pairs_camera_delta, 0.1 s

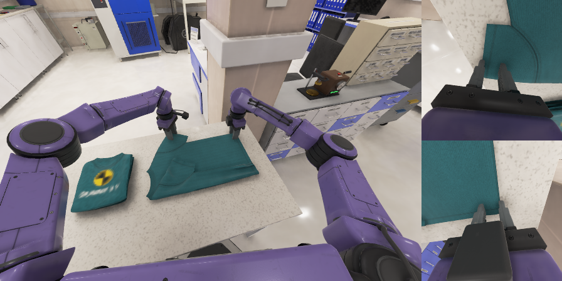R 116 -33 711, 0 64 77, -27 -74 62, 32. L -194 -29 709, 0 64 77, -28 74 -61, 32. Base. Head -5 50. Camera 539, 0 -64 -77

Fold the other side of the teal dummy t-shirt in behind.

R: position x=+0 y=+0 z=+1 | L: position x=+0 y=+3 z=+3 | base forward=+0 left=+0 turn_left=+0.0 | head pan=-0.1 tilt=+0.0
